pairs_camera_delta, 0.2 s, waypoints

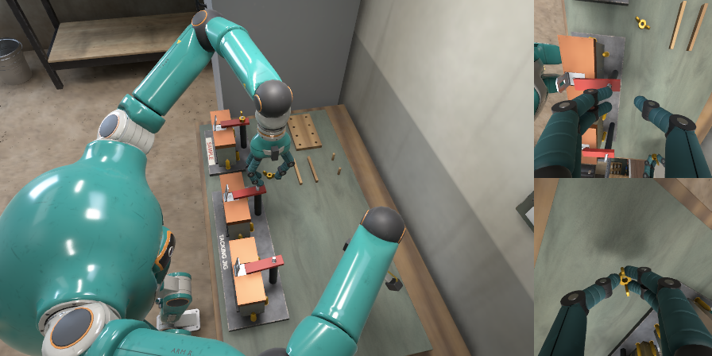R 189 234 775, -4 64 77, -70 53 -48, 6, tips 0 -12 145, 12 9 146, -12 13 146. L 4 -5 848, -3 63 78, 97 -16 17, 30, tips 0 24 145, 12 -23 147, -12 -23 147. Base. Camera 854, 1 -61 -79

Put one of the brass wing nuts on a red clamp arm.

R: position x=-52 y=-26 z=-22 rotation rx=+0.1 ry=-13.2 rz=-16.1 grip=-6 thumb thumb_x=+0 thumb_y=+13 thumb_z=-6 index index_x=+0 index_y=-10 index_z=-4 middle middle_x=+0 middle_y=-12 middle_z=-4 | L: position x=+2 y=-29 z=+45 rotation rx=+0.7 ry=-13.9 rz=-17.0 grip=+1 thumb thumb_x=+0 thumb_y=+0 thumb_z=+0 index index_x=+0 index_y=-1 index_z=+0 middle middle_x=+0 middle_y=+0 middle_z=+0 | base forward=+0 left=+0 turn_left=+0.0
